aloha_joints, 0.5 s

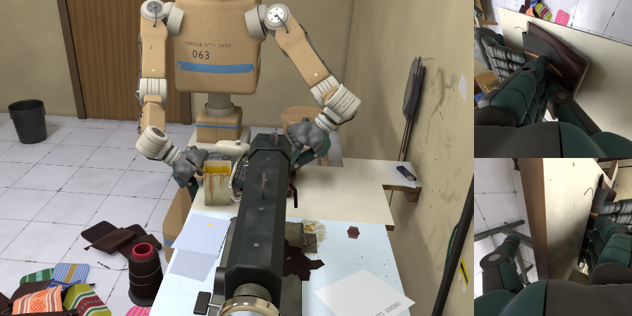R joints 57 -2 40 59 -75 -80, 663 130 715, 2 82 -57, 1 57 82, 148, tips 0 -84 180, 43 90 181, 14 90 181, -14 90 181, -43 90 181. L joints 40 39 72 73 -96 -67, 639 290 783, 16 -60 -79, -19 76 -62, 0, tips 0 -12 185, 43 -19 196, 14 -19 196, -14 -19 196, -43 -19 196. Torso joints 362. Camera 1755 302 1419, -88 -11 -47, -13 99 0
[0.705, 0.674, 1.257, 1.276, -1.676, -1.164, 0.00, 0.000, -0.012, 0.185, 0.043, -0.019, 0.196, 0.014, -0.019, 0.196, -0.014, -0.019, 0.196, -0.043, -0.019, 0.196, 0.994, -0.030, 0.698, 1.031, -1.315, -1.404, 0.95, 0.000, -0.084, 0.180, 0.043, 0.090, 0.181, 0.014, 0.090, 0.181, -0.014, 0.090, 0.181, -0.043, 0.090, 0.181, 0.362]

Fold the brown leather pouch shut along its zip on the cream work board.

[0.703, 0.666, 1.253, 1.245, -1.682, -1.169, 0.00, 0.000, -0.057, 0.152, 0.043, 0.035, 0.174, 0.014, 0.035, 0.174, -0.014, 0.035, 0.174, -0.043, 0.035, 0.173, 1.006, -0.037, 0.650, 0.995, -1.296, -1.418, 0.85, 0.000, -0.085, 0.181, 0.043, 0.073, 0.185, 0.014, 0.073, 0.185, -0.014, 0.073, 0.185, -0.043, 0.074, 0.185, 0.361]
